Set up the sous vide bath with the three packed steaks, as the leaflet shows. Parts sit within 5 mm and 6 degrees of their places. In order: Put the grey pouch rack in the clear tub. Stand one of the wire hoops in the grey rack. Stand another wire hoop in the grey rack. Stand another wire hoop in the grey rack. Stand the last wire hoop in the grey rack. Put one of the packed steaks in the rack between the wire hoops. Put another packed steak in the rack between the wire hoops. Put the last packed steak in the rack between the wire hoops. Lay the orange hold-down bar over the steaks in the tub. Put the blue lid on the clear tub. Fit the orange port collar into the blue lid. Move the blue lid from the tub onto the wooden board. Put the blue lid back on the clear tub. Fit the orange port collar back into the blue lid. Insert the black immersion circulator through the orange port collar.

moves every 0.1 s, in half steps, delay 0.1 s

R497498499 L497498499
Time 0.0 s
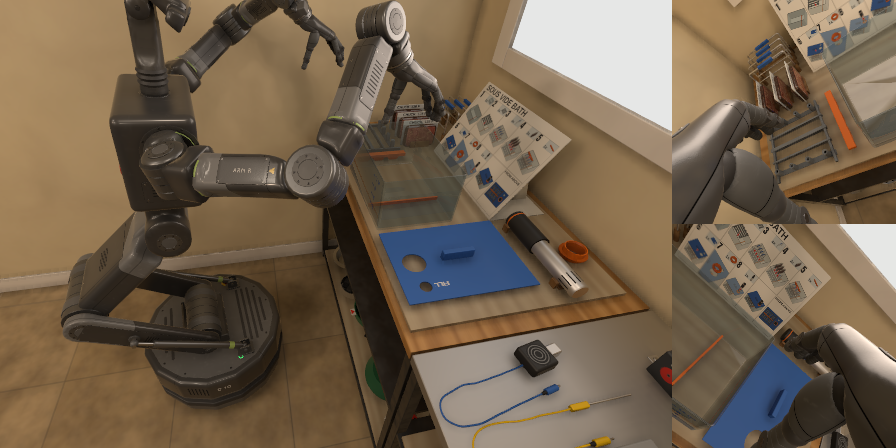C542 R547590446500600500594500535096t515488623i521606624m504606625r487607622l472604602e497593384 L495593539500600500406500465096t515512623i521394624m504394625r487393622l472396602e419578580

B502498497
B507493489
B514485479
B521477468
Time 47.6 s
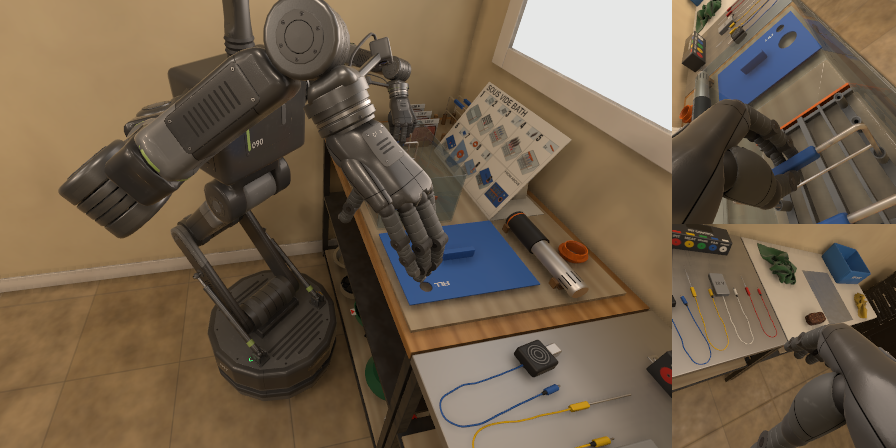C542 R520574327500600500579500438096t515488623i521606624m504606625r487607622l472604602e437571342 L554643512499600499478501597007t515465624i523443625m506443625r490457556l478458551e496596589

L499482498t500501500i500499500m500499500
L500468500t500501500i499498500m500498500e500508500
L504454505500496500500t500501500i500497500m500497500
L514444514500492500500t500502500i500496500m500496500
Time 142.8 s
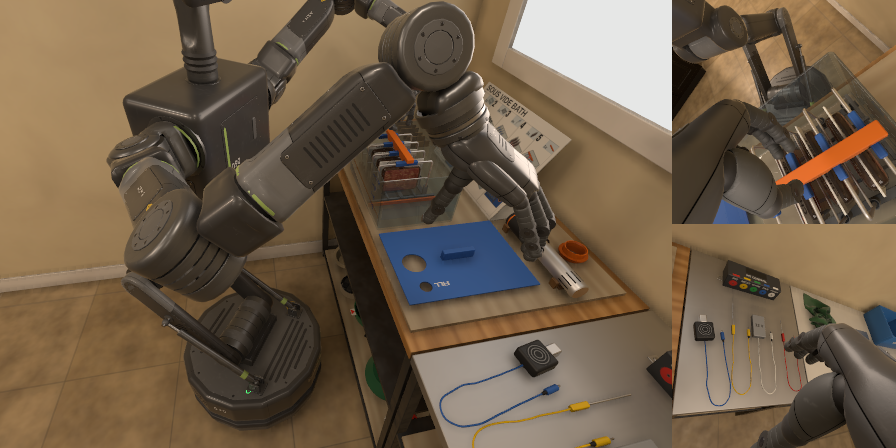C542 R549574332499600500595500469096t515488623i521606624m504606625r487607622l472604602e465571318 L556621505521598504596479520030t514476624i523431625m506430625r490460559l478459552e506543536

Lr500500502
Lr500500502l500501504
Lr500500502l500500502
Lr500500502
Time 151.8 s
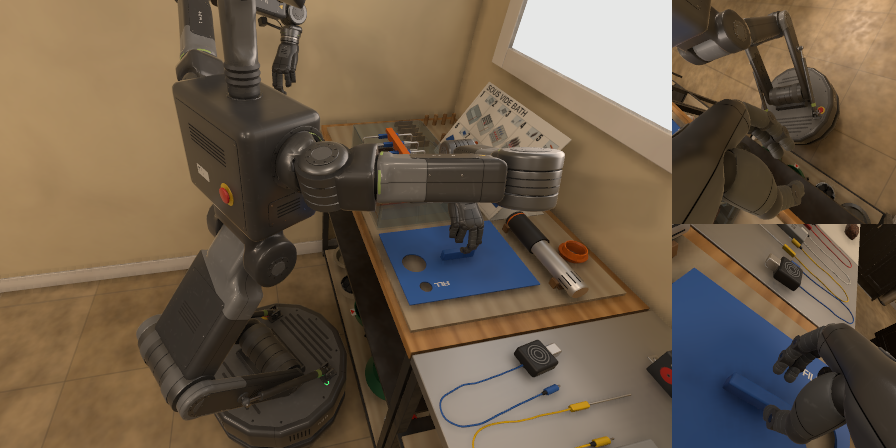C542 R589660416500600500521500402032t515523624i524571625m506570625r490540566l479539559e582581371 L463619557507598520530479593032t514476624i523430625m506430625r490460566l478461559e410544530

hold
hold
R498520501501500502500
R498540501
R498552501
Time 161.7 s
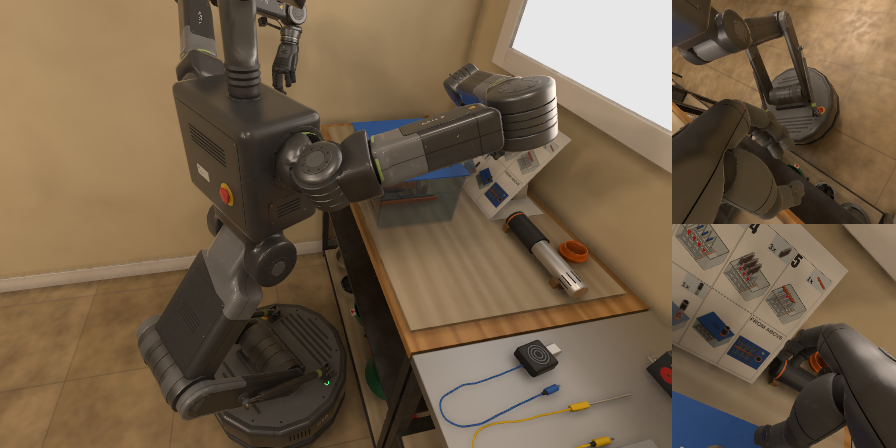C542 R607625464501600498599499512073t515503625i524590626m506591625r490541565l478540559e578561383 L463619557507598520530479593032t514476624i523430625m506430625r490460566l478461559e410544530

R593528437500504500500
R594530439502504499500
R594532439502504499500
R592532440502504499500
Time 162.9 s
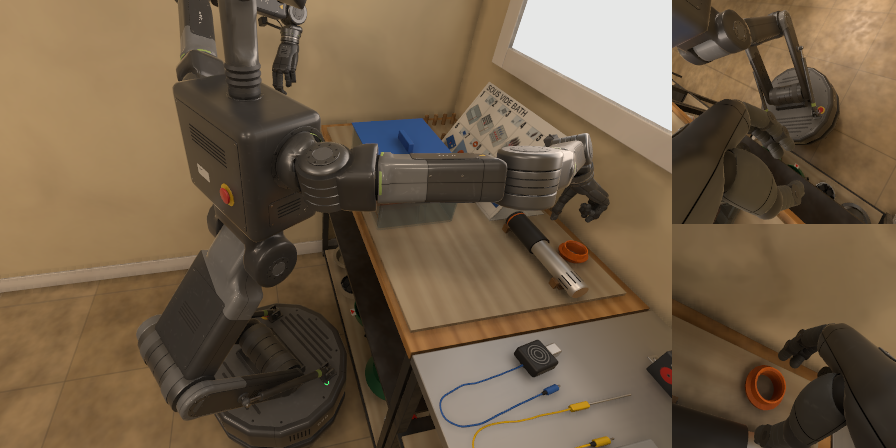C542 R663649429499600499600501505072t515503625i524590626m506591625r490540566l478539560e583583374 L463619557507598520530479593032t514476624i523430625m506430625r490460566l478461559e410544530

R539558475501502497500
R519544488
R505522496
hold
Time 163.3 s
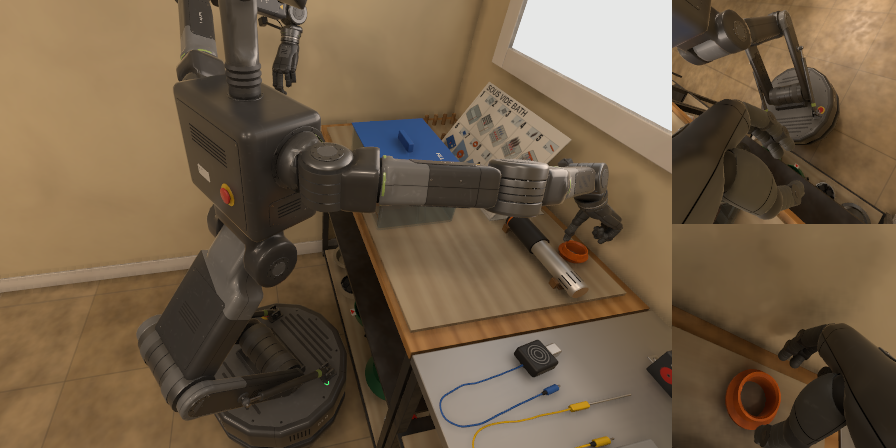C542 R672661423500600500600500504072t515503625i524590626m506591625r490540566l478539560e583592380 L463619557507598520530479593032t514476624i523430625m506430625r490460566l478461559e410544530

hold
hold
hold
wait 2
R497496503
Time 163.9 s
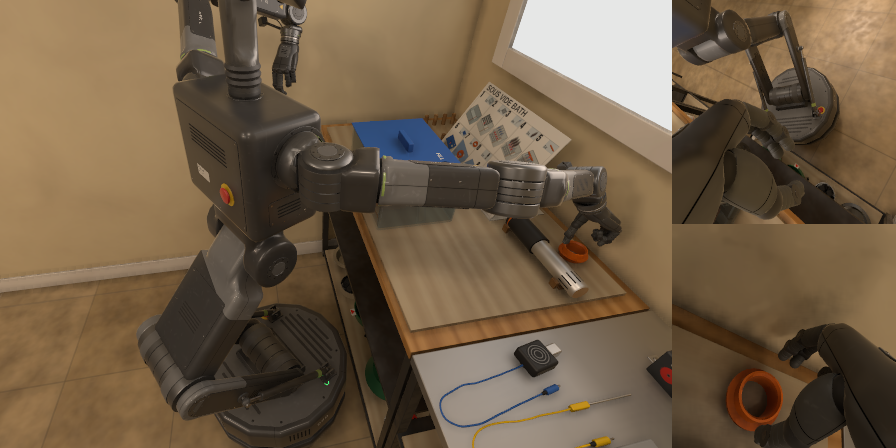C542 R672662423500600500600500503072t515503625i524590626m506591625r490540566l478539560e583592380 L463619557507598520530479593032t514476624i523430625m506430625r490460566l478461559e410544530

hold
hold
R497498499
hold
hold
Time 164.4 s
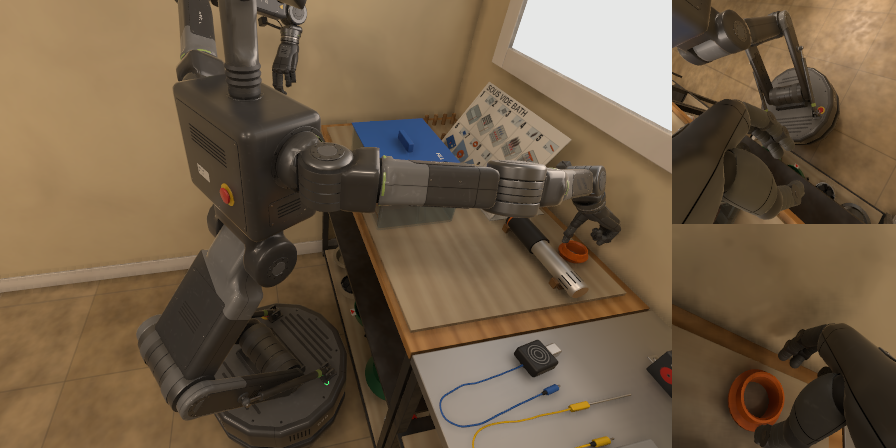C542 R672662423500600500600500503072t515503625i524590626m506591625r490540566l478539560e583592380 L463619557507598520530479593032t514476624i523430625m506430625r490460566l478461559e410544530

R497516499498500501500
R498534501
R498544501
R498540501
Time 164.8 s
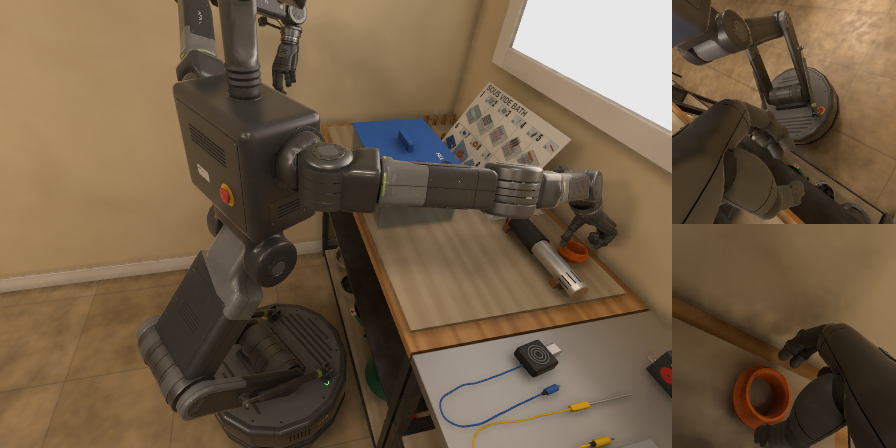C542 R672666423500600499600500504072t515503625i524590626m506591625r490540566l478539560e583594382 L463619557507598520530479593032t514476624i523430625m506430625r490460566l478461559e410544530

R497524499
hold
hold
R497498499
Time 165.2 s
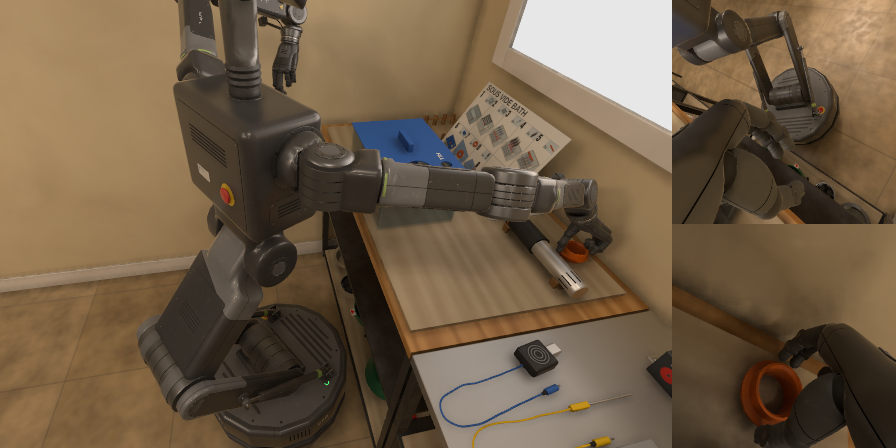C542 R672671423500600500600500504072t515503625i524590626m506591625r490540566l478539560e583598383 L463619557507598520530479593032t514476624i523430625m506430625r490460566l478461559e410544530

hold
Rt500503500i500496500m500495500
hold
Rt500503500i500496500m500495500
Rt499503500i500496500m500495500
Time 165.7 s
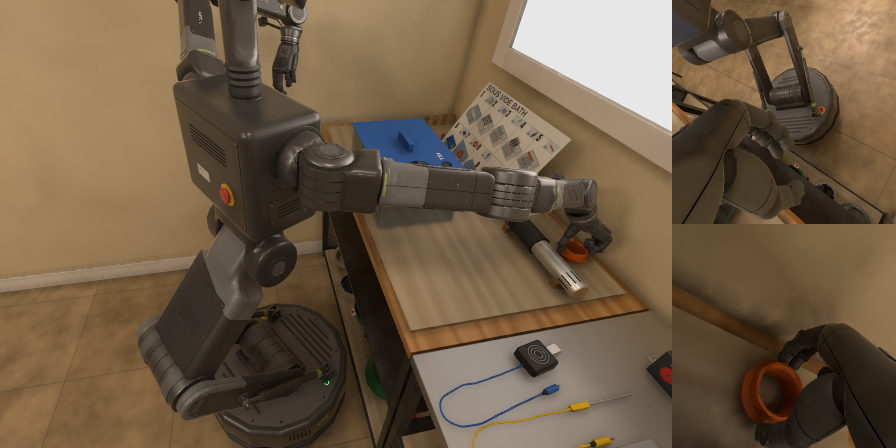C542 R672671423500600499600500503066t516506625i524587626m506586625r490540566l478539560e583598384 L463619557507598520530479593032t514476624i523430625m506430625r490460566l478461559e410544530

Rt499503500i500496500m500495500
Rt500503500i500495500m500495500
Rt500503500i500495500m500495500
Rt500503500i500495500m500495500
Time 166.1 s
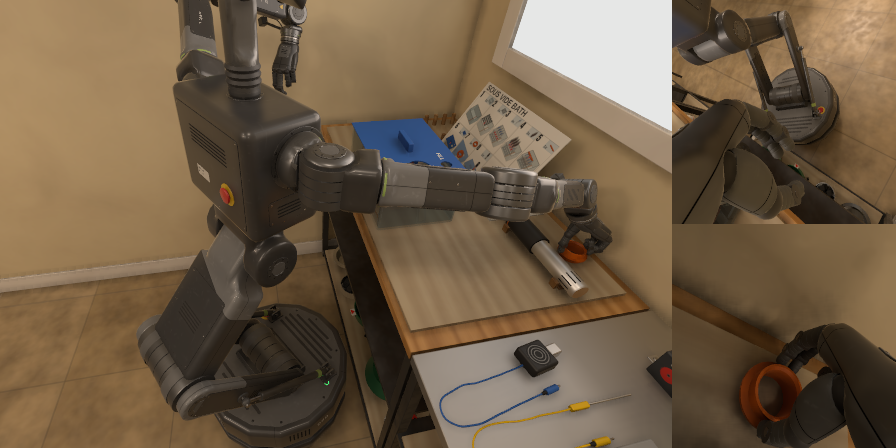C542 R672671423500600499600500503058t515508625i524582626m506581625r490540566l478539560e583598384 L463619557507598520530479593032t514476624i523430625m506430625r490460566l478461559e410544530

Rt500498500i500495500m501500500
Ri500495500
Ri500495500
Rt500504500i500499500m500497500
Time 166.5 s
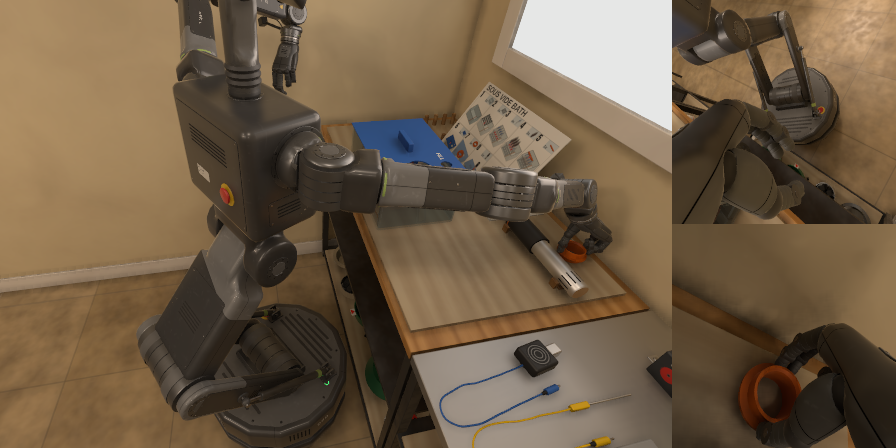C542 R672671423500600499600500503058t515506625i524577626m507581626r490540566l478539560e583598384 L463619557507598520530479593032t514476624i523430625m506430625r490460566l478461559e410544530

Rt501512499i500498499m499494499r500501498l501501498
Rt501517499i499495499m499492498r500500497
Rl501501497
Rt501515499i499491499m500490498r500500497
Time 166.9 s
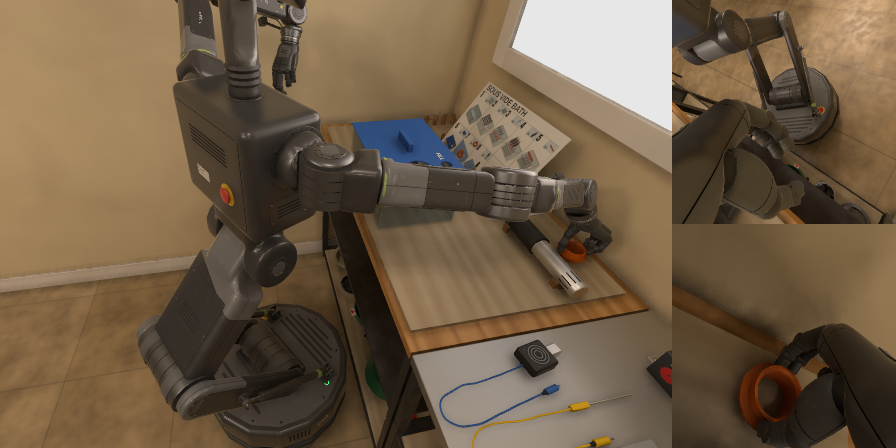C542 R672671423500600499600500503055t515509624i524577625m506580626r490540564l479540558e583598384 L463619557507598520530479593032t514476624i523430625m506430625r490460566l478461559e410544530

R497486499r500500497l501500498
R497468499l500500498
R490442502m500491498r500500497l500500498
R477416507
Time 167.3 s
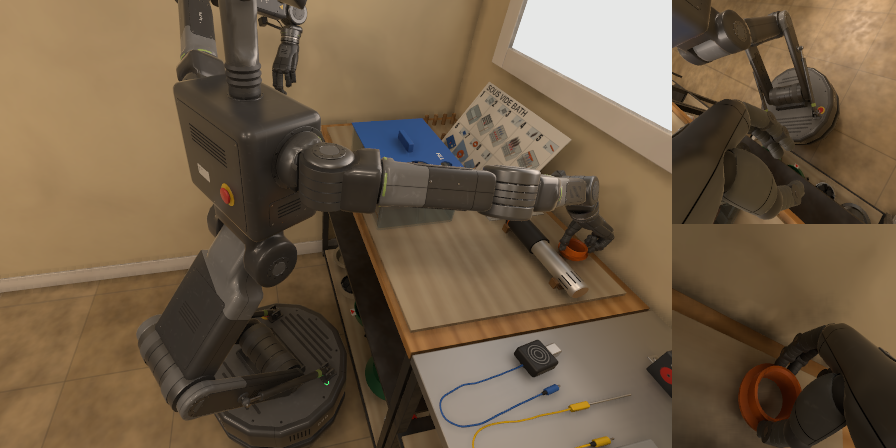C542 R672667423500600499600500503055t515508624i524577626m506579626r490540561l479540555e583596383 L463619557507598520530479593032t514476624i523430625m506430625r490460566l478461559e410544530

R459404515r500501497l500501498
R441404520e492432449
R426418526e490438454
R415428531t500516499r500501498l500501498
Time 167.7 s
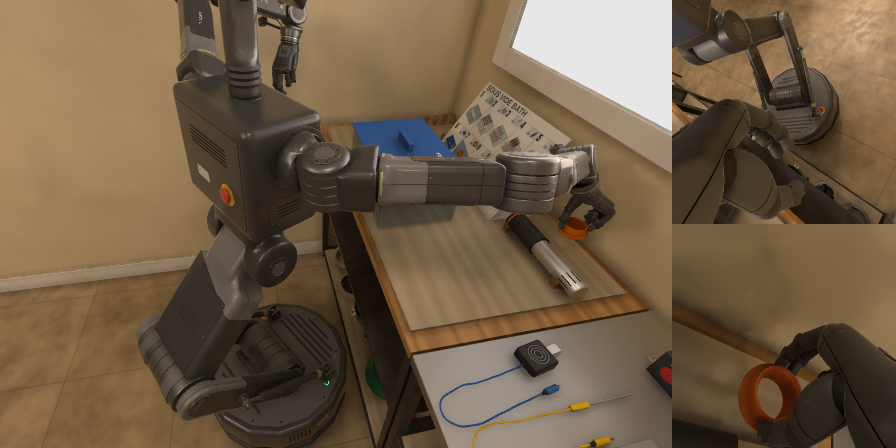C542 R663649427500600500600500503055t515509624i524577626m506579626r490541558l478541553e583584373 L463619557507598520530479593032t514476624i523430625m506430625r490460566l478461559e410544530

R406436535
R404444536
R399448538t501516499i499490499r500501499
R397454539
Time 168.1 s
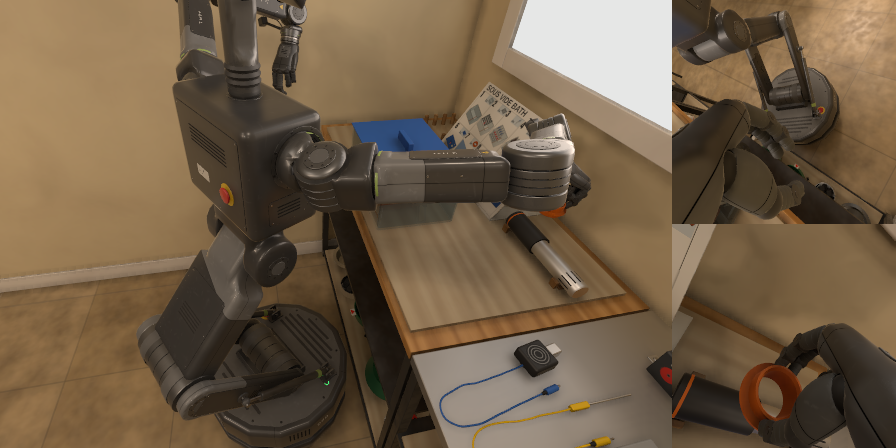C542 R645637434501600500600499503052t514510624i524576625m506576625r490542556l478542551e580576366 L463619557507598520530479593032t514476624i523430625m506430625r490460566l478461559e410544530

R395458539
R395464539
R393468540e495470515
R393470540
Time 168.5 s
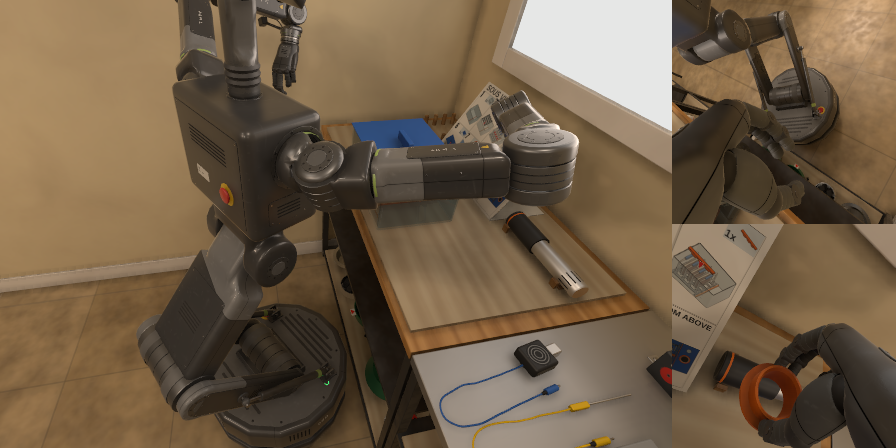C542 R624630441501600500600499503051t514510625i524576626m506576625r490542556l478542551e579571364 L463619557507598520530479593032t514476624i523430625m506430625r490460566l478461559e410544530

R393472540
R393476540
R391478541
R391480539t502516498r500501500
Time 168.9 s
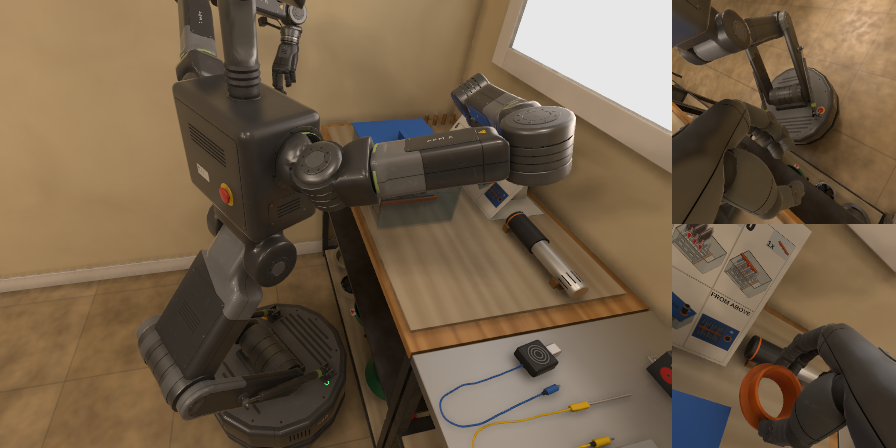C542 R603625449500600500600500503051t514510625i524576626m506576625r490542556l478542551e578565369 L463619557507598520530479593032t514476624i523430625m506430625r490460566l478461559e410544530

R391482539e492466560
R392484538e489464563
R395488539
R399494538
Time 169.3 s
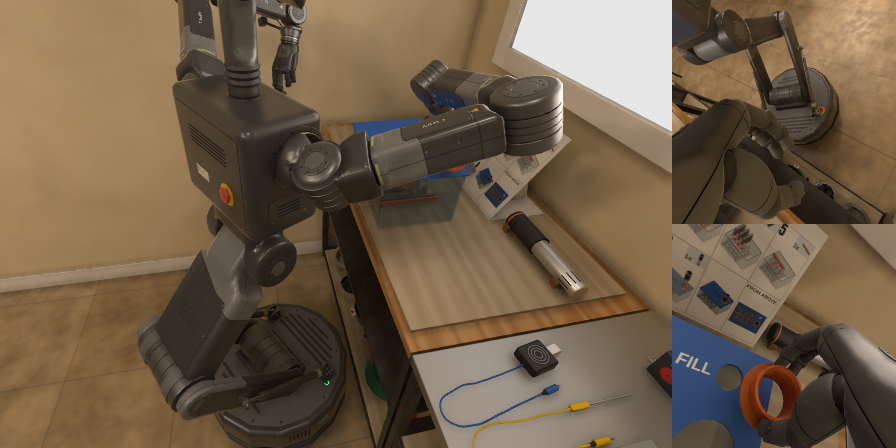C542 R581621458500600500600500503051t515510624i524576626m506576625r490543556l478542551e577559380 L463619557507598520530479593032t514476624i523430625m506430625r490460566l478461559e410544530

R416500528
R437504520
R463506511
hold
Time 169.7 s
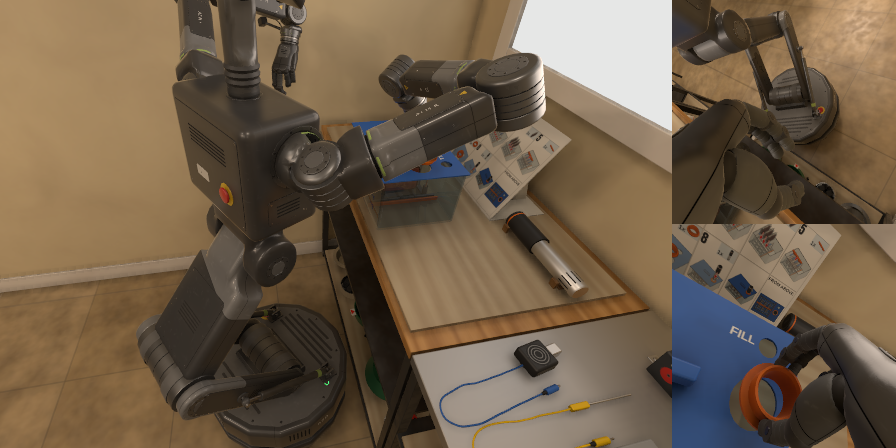C542 R566622463500600499600500503051t515510624i524576626m506576625r490543556l478542551e575555393 L463619557507598520530479593032t514476624i523430625m506430625r490460566l478461559e410544530

hold
hold
hold
hold
R500498496
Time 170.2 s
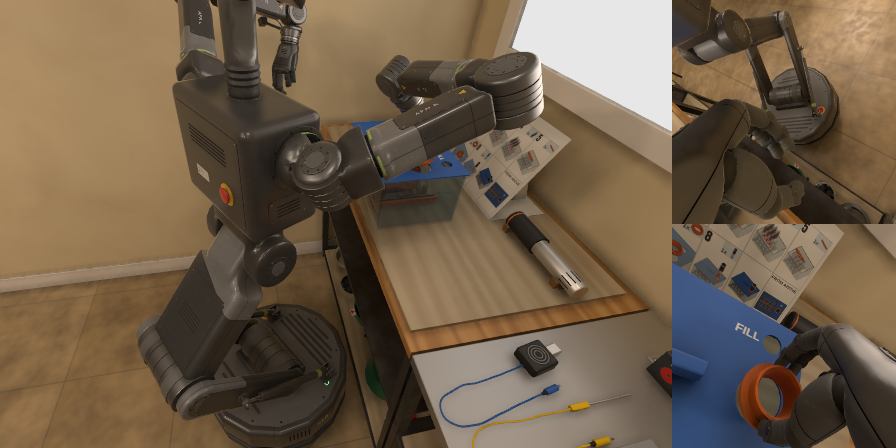C542 R565622464500600499600500503051t515510624i524576626m506576625r490543556l478542551e574555394 L463619557507598520530479593032t514476624i523430625m506430625r490460566l478461559e410544530

hold
Rt503516499i499490498m500495499
hold
R501498497
hold
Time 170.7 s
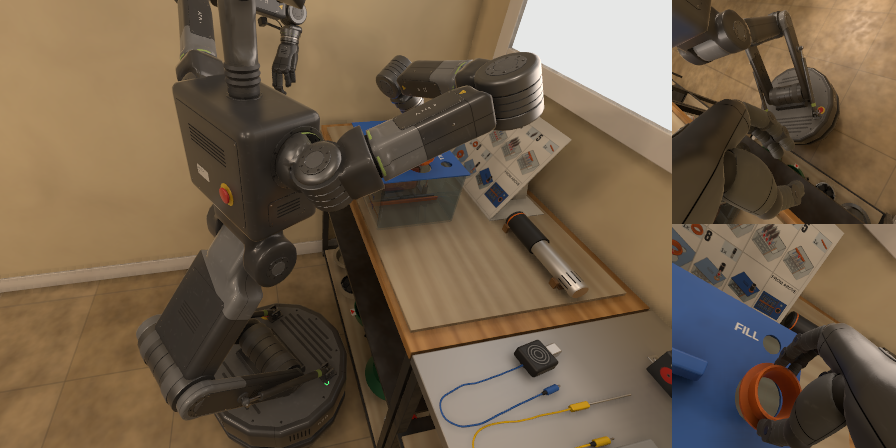C542 R565622464500600499600500503051t516510624i524576626m506576625r490543556l478542551e574556394 L463619557507598520530479593032t514476624i523430625m506430625r490460566l478461559e410544530

R503502497502502499500
R503512497501502497500
R505520496
R503522497501500497500
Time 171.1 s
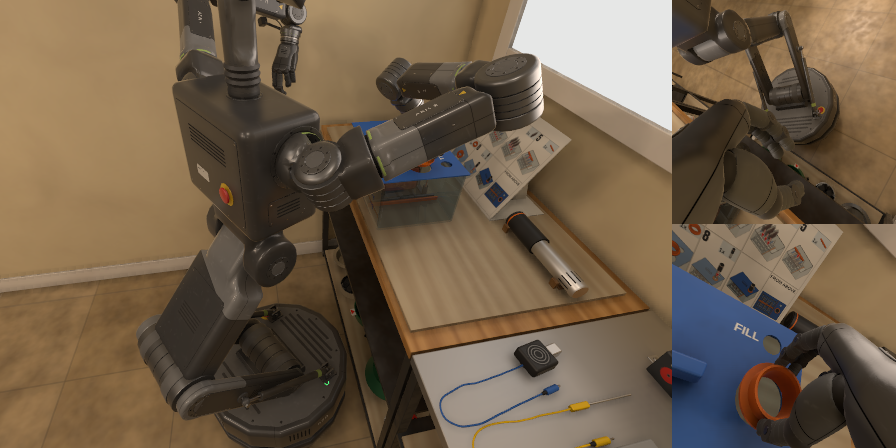C542 R566624464501600500600499503051t516510624i524576626m506576625r490543556l478542551e575556394 L463619557507598520530479593032t514476624i523430625m506430625r490460566l478461559e410544530

R503520497501500497500
R500518496
R498516496t500516498
R499514498
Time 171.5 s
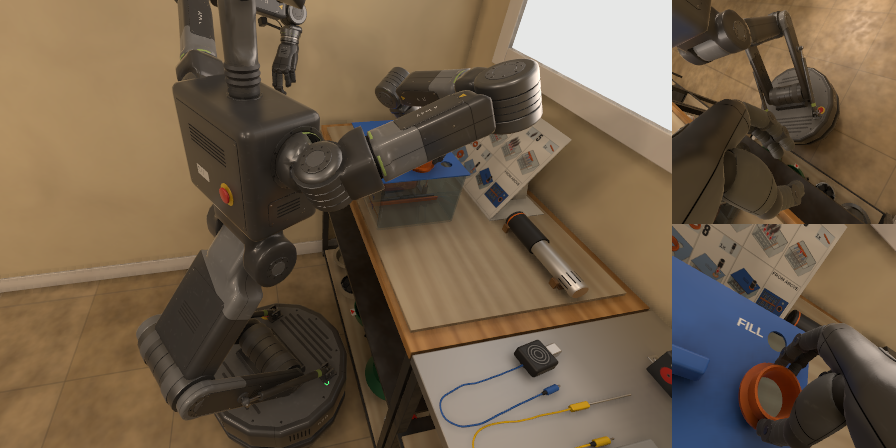C542 R566628463502600500600498502051t516510624i524576626m506576625r490543556l478542551e575558396 L463619557507598520530479593032t514476624i523430625m506430625r490460566l478461559e410544530

R499510498
hold
hold
hold
R500496496t501508500i499495499m500498500
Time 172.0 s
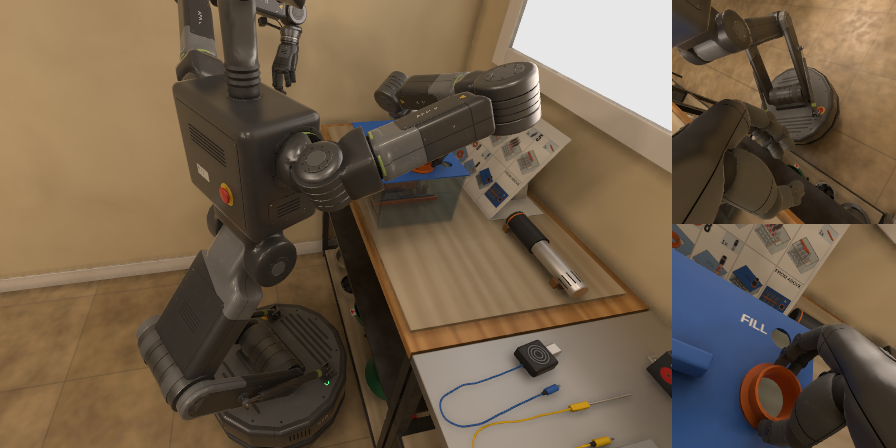C542 R566630463502600500600498503051t515510624i524576626m506576625r490543556l478542551e576559396 L463619557507598520530479593032t514476624i523430625m506430625r490460566l478461559e410544530

R501492497t501500500i500499500m500499500
R501480497t500499500i500501500m500501500
R501468497t500499500i500502500m500502500e492480492
R498452496t500499500i500502500m500503500
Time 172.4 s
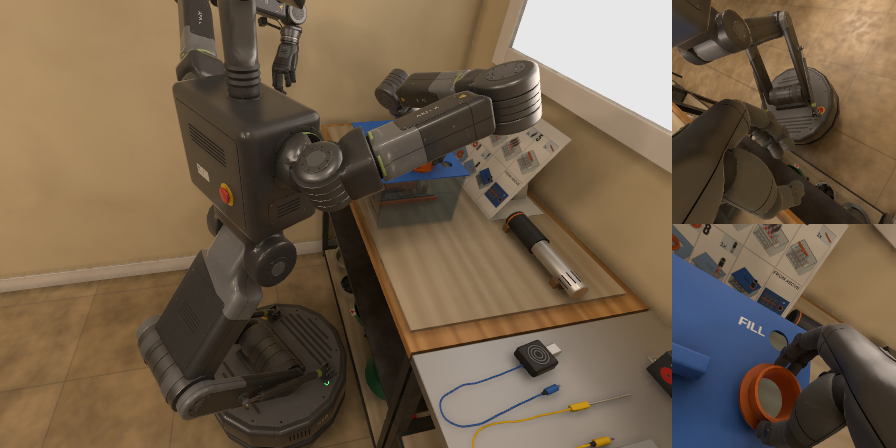C542 R566628463502600500600498503055t515508624i524577626m506577625r490543556l478542551e575559396 L463619557507598520530479593032t514476624i523430625m506430625r490460566l478461559e410544530

R498444496t500498500i500503500m500503500
R498456496t500494500i500511500m500510500r500498503l501498502
R501476497t500496500i500510500r500497504l501498503
R501490497t500499500r500499505l501498506
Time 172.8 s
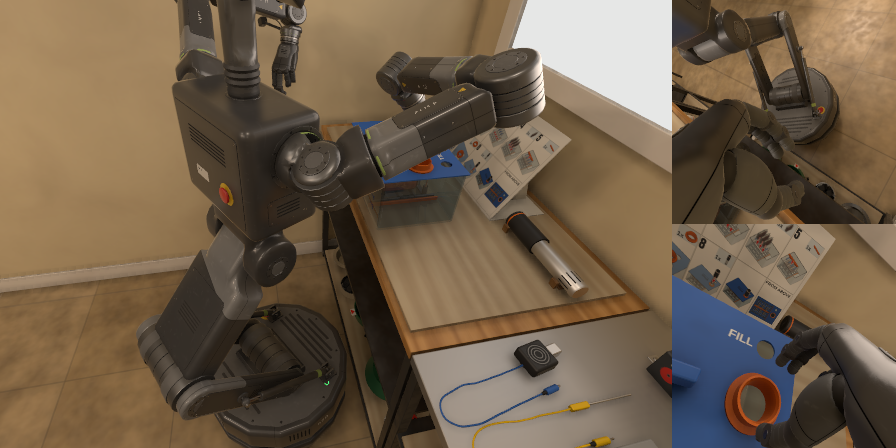C542 R566619463502600500600498503065t515504624i524584626m506584625r490542558l478541552e574554393 L463619557507598520530479593032t514476624i523430625m506430625r490460566l478461559e410544530

Rt500502500r500499503
R499498498
Rr500500502l500500502
Rr500500502l500500502
B498500503
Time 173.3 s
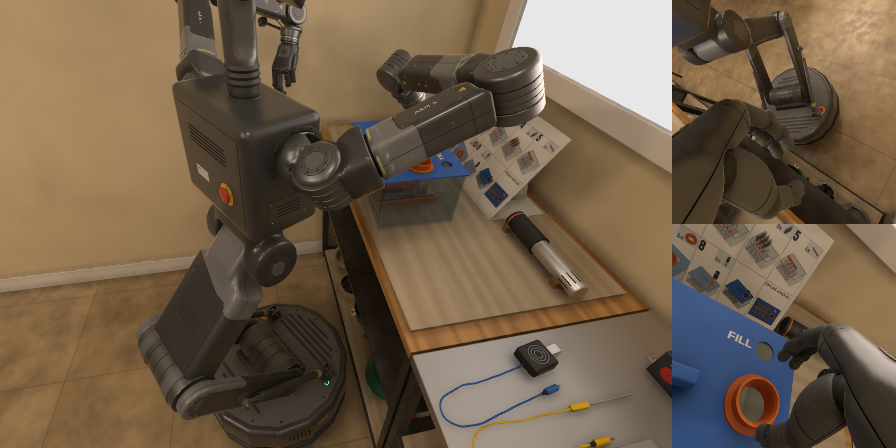C542 R566618463502600500600498503068t515505624i524588626m506588625r490540562l479539558e574554393 L463619557507598520530479593032t514476624i523430625m506430625r490460566l478461559e410544530

Rr500500502 B492499511
Rr500500502l500500501 B483497524
B473494536
Rr500500502 B465492547
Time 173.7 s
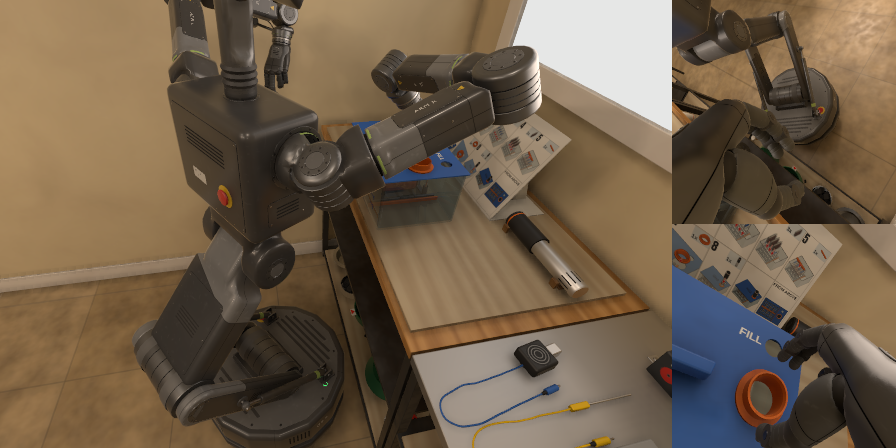C542 R561619466502600500600498508068t515505624i524588626m506588625r490540565l478539559e572553394 L454619554506598520525479594032t514476624i523430625m506430625r490460566l478461559e404544525

B458491556
B453490564
B450488570
B448487573
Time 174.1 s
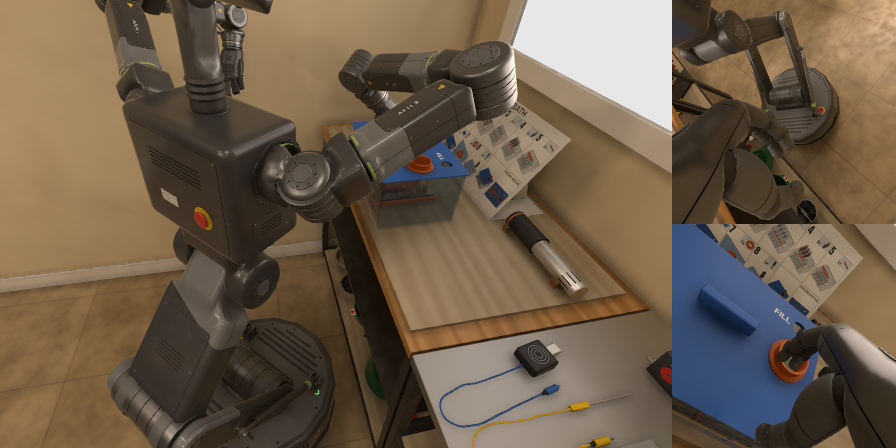C542 R540618465502600501597498525068t515505624i524588626m506588625r490540566l478539560e565553398 L418619533503598521508479597032t514476624i523430625m506430625r490460566l478461559e377544499

B446487575
B446487575
B448487573
B451488568
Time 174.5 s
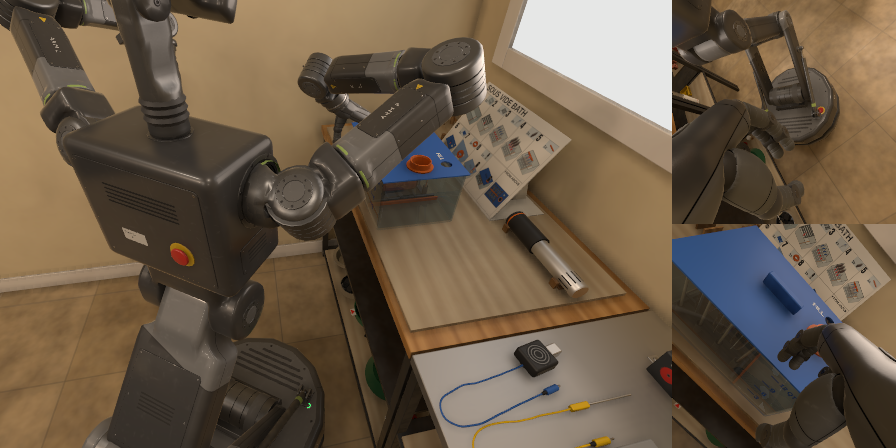C542 R514618462502600501588498547068t515505624i524588626m506588625r490540566l478539560e554554402 L380619500498598521485479597032t514476624i523430625m506430625r490460566l478461559e348544458

B456490560
B462492552
B469493543
B477495532
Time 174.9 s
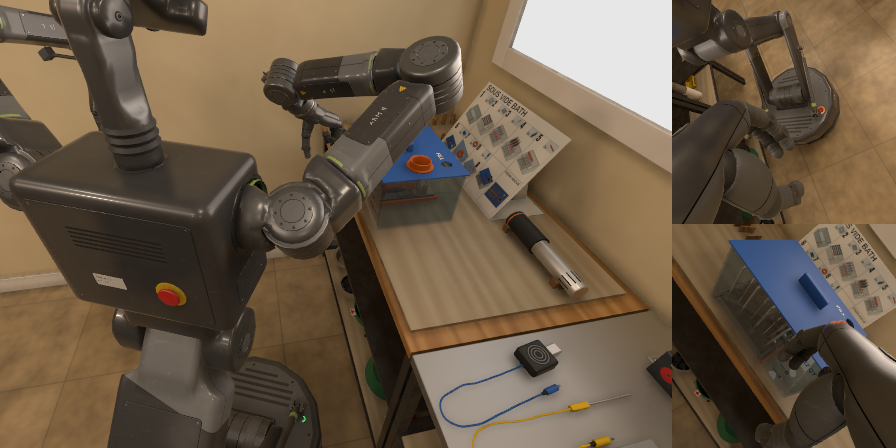C542 R496618454502600502579498562068t515505624i524588626m506588625r490540566l478539560e545554403 L357619468494598521468478592032t514476624i523430625m506430625r490460566l478461559e332544419

B486497520
hold
hold
hold
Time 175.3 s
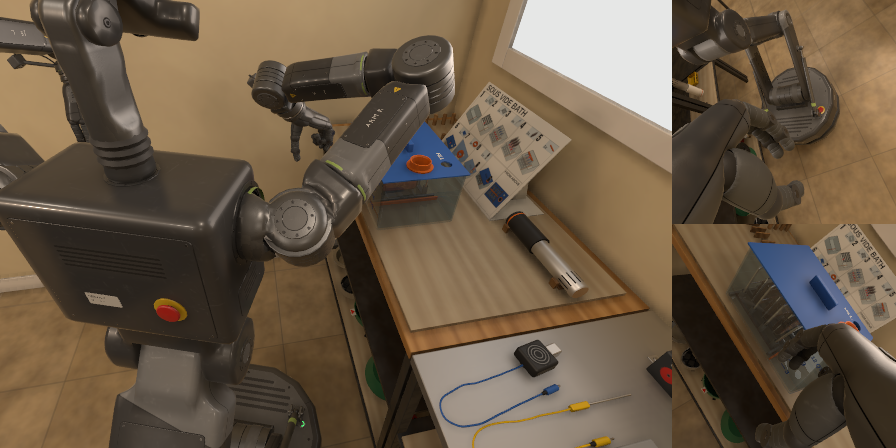C542 R491618452502600502575498566068t515505624i524588626m506588625r490540566l478539560e541554404 L352619459493598520464478591032t514476624i523430625m506430625r490460566l478461559e328544405

hold
hold
hold
hold
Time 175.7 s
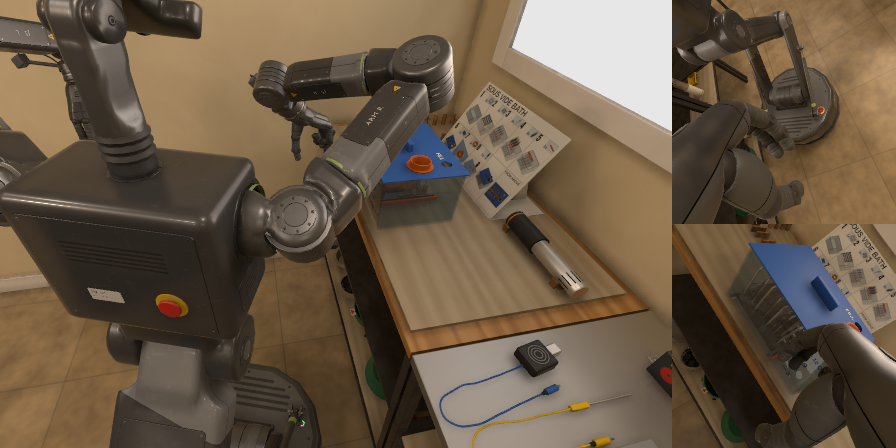C542 R491619453502600501576498566068t515505624i524588626m506588625r490540566l478539560e541554404 L352619460493598520464479591032t514476624i523430625m506430625r490460566l478461559e328544405

hold
hold
hold
R499502498500502504500
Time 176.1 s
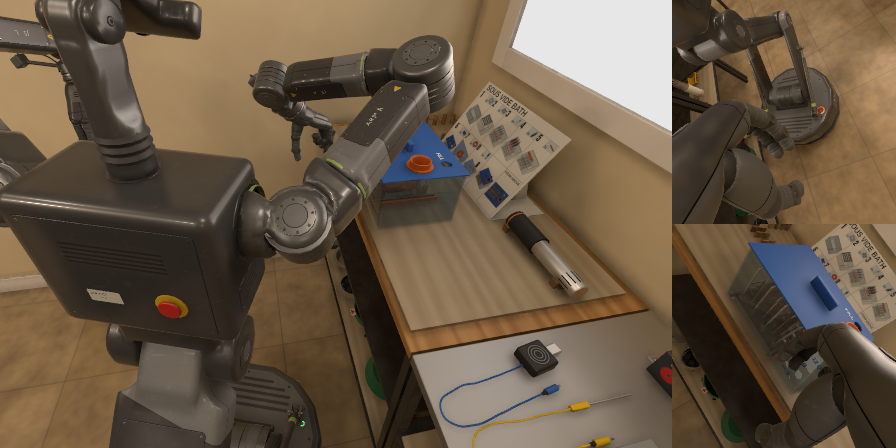C542 R491619453502600501576498566068t515505624i524588626m506588625r490540566l478539560e541554404 L352619460493598520464479591032t514476624i523430625m506430625r490460566l478461559e328544405

R494508496498504512500
R490516496498506520500
R485524495496508528500
R481530495494512537500
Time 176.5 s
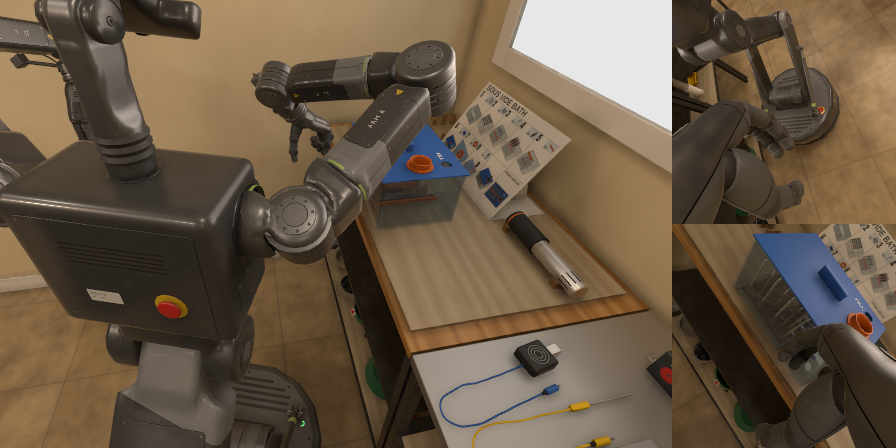C542 R489621453492600500577506563068t515505624i524588626m506588625r490540566l478539560e543555404 L352619460493598520464479591032t514476624i523430625m506430625r490460566l478461559e328544405

R476532495493516546500
R474534494492522553500
R470532495490528560500
R471526499488534566500
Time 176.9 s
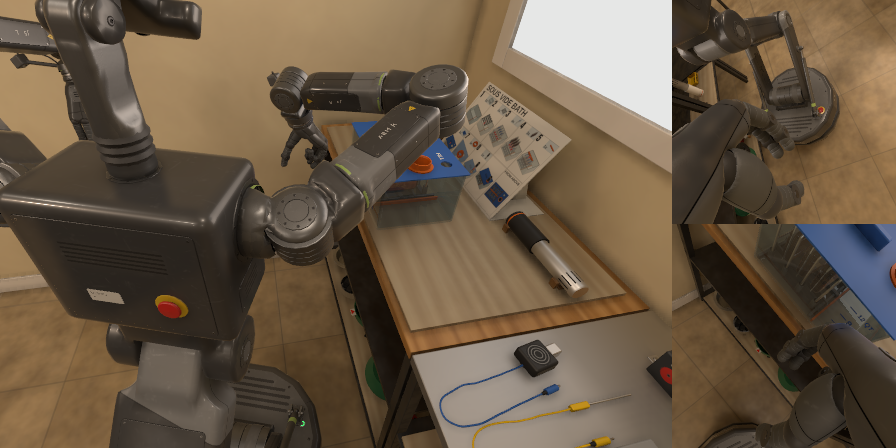C542 R482628452460592498578535552068t515505624i524588626m506588625r490540566l478539560e549564402 L352619460493598520464479591032t514476624i523430625m506430625r490460566l478461559e328544405

R476520504486540571500
R482512510486548575500e550578460 Le500500500
R494504516484556580500e550580449
R511496521483564583500e549578436
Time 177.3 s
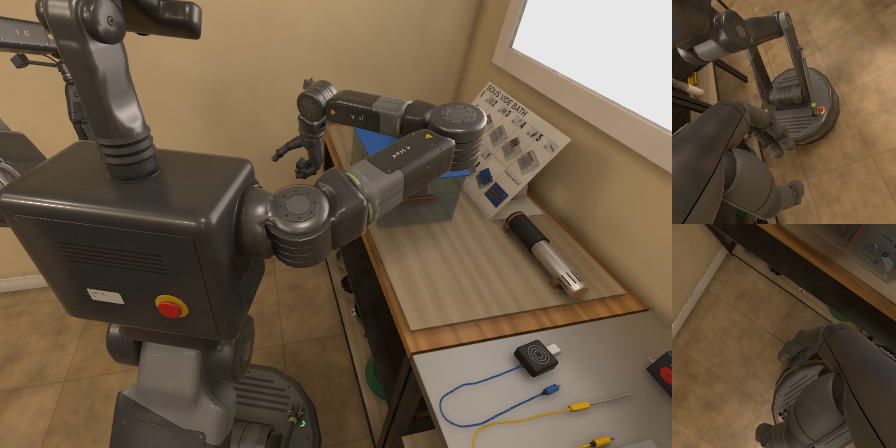C542 R475630454422562509562575525068t515505624i524588626m506588625r490540566l478539560e558577396 L352619460493598520464479591032t514476624i523430625m506430625r490460566l478461559e328544405

R532490530481570584500e548570424
R559486538481578584500e543564415
R588484544480584582500e539550406
R620484543480588582500e533542397
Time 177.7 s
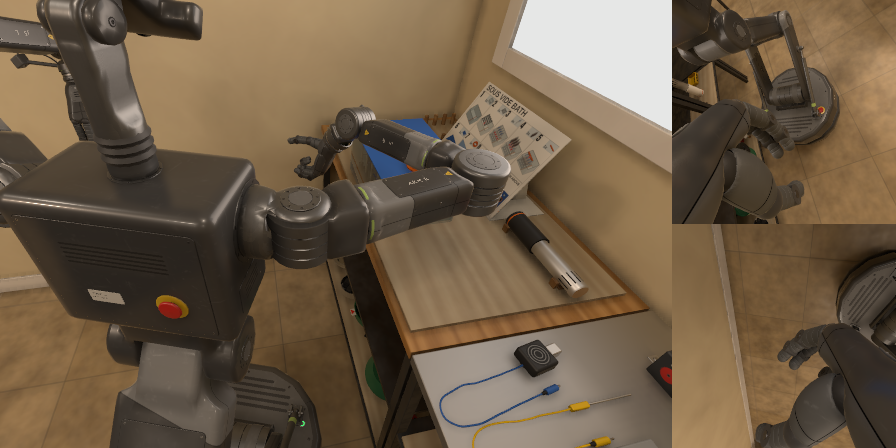C542 R483627462414515548513599493068t515505624i524588626m506588625r490540566l478539560e568592382 L352619460493598520464479591032t514476624i523430625m506430625r490460566l478461559e328544405

R648488538483590579500e528530391
R680490527486594575500e521514385
R706492512491598571500e515494385
R720490493495598565500e507476391
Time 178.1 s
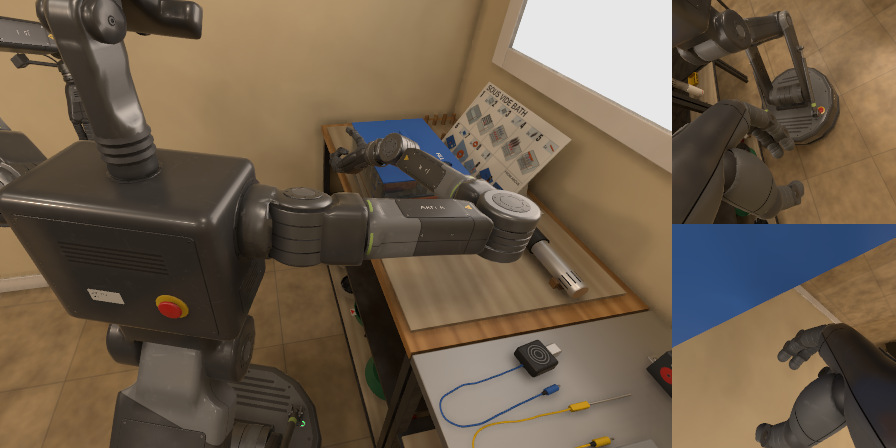C542 R517624471461487591454588492068t515505624i524588626m506588625r490540566l478539560e574598361 L352619460493598520464479591032t514476624i523430625m506430625r490460566l478461559e328544405

R735484471501598560500
R738474448507596553500
R737466429514592544500e487430417
R725448415520590537500e483416433
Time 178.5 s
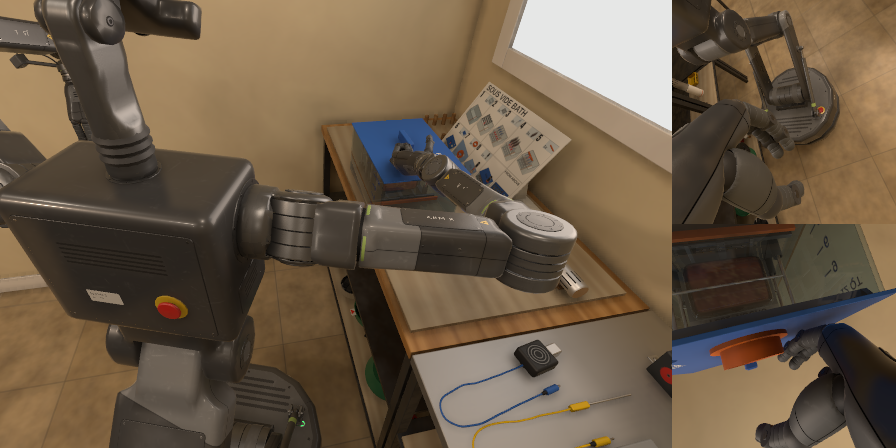C542 R566620465532484593430562534069t515505624i523590625m506588625r490540566l478539560e574591340 L352619459493598520464479591032t514476624i523430625m506430625r490460566l478461559e328544405

R721434401523586525500i503492501e478406446
R705432395526580515500i507488502e474406463
R675416401533572506500i505494500e471404482
R635392407535564501500i502499500e467400499
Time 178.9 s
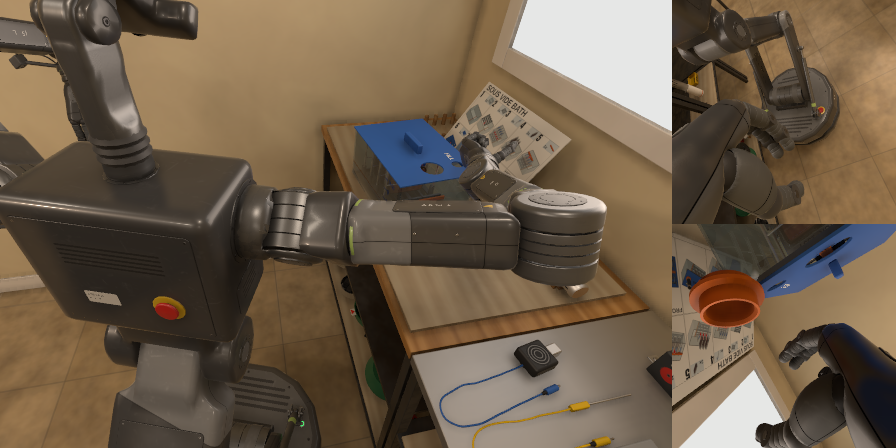C542 R608605443580481557453539579068t515505624i523587625m506588625r490540566l478539560e570573328 L352619459493598520464479591032t514476624i523430625m506430625r490460566l478461559e328544405

R596376419537556495500i501502500e466402512
R567370431539548490500e464408524
R542374446538540486500e464416534
R527382461537534485500e463426541
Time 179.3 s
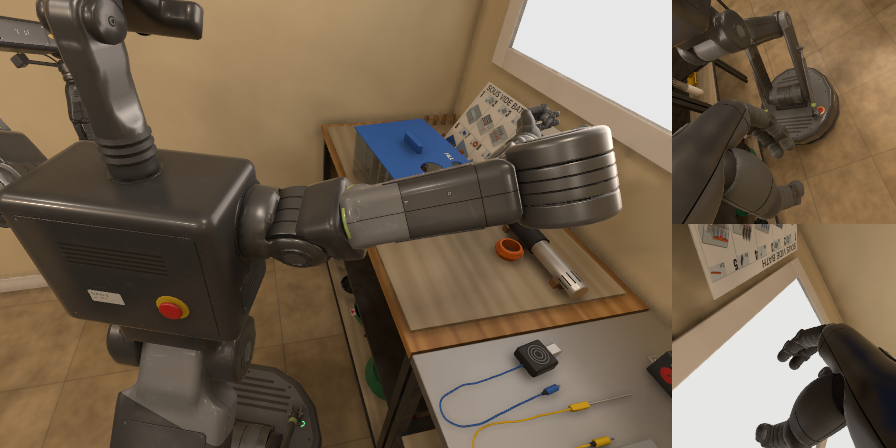C542 R628580426593469518487517598068t515505624i524588625m506588625r490540566l478539560e563553329 L352619459493598520464479591032t514476624i523430625m506430625r490460566l478461559e328544405

R511390474537526485500e464432548
R496402486534520484500e465442551
R486410497530514483500e467450551
R478424505525510483500e471460549
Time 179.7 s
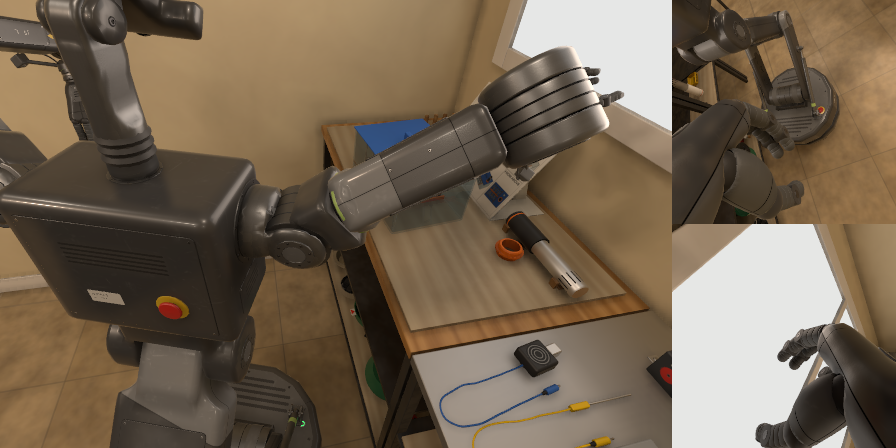C542 R630559420590458493504492600068t515505624i524588625m506588625r490540566l478539560e556539338 L352619459493598520464479591032t514476624i523430625m506430625r490460566l478461559e328544405

R473434509524508484500e472466546
R473448509521504487500e476474542
R476458510517502489500e480478534
R480468510511502491500e484484528
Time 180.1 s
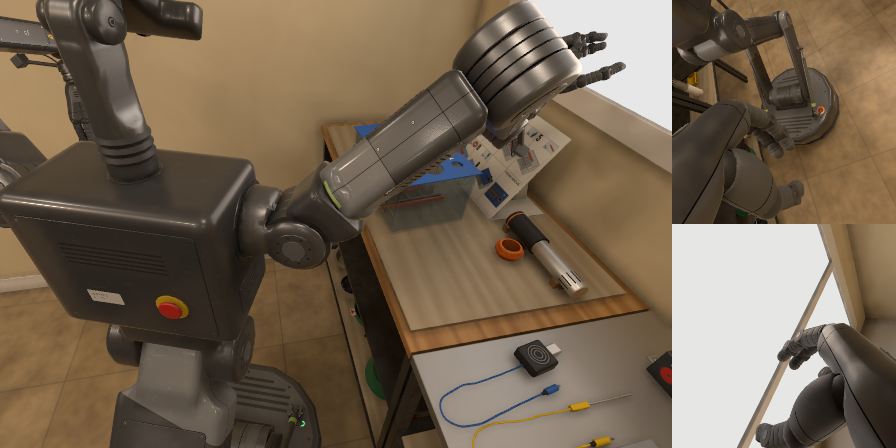C542 R625546422586451482506476597068t515505624i524588625m506588625r490540566l478539560e550532348 L352619459493598520464479591032t514476624i523430625m506430625r490460566l478461559e328544405

R484478509508502494500e490490522
R489488505e492494512
R496494502502500499500e498498505
Re499500503
